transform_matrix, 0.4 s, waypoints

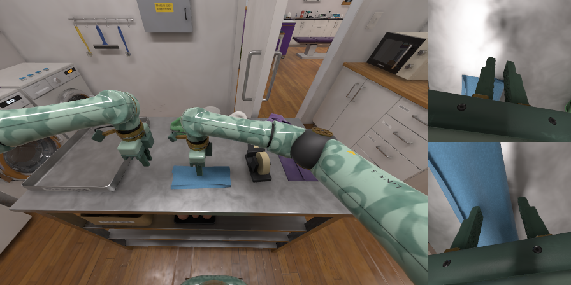R 480 52 32, 0 1 -100, 100 -1 0, 50. L 468 233 83, -1 0 -100, 100 1 -1, 14. Base. Head 0 45. Camera 163 0 477, 71 0 -71, 0 -100 0
right matrix: 0.015 1.000 0.000 0.480 1.000 -0.015 0.010 0.052 0.010 0.000 -1.000 0.032; gripper: 0.050
left matrix: -0.006 1.000 -0.006 0.468 1.000 0.006 0.003 0.233 0.003 -0.006 -1.000 0.083; gripper: 0.014
base: 0.000 0.000 0.000
head: 0.000 0.786

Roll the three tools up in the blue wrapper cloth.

right matrix: 0.018 1.000 0.001 0.481 1.000 -0.018 0.009 0.052 0.009 0.000 -1.000 0.019
left matrix: -0.006 1.000 -0.006 0.468 1.000 0.006 0.003 0.233 0.003 -0.006 -1.000 0.082
head: -0.001 0.786
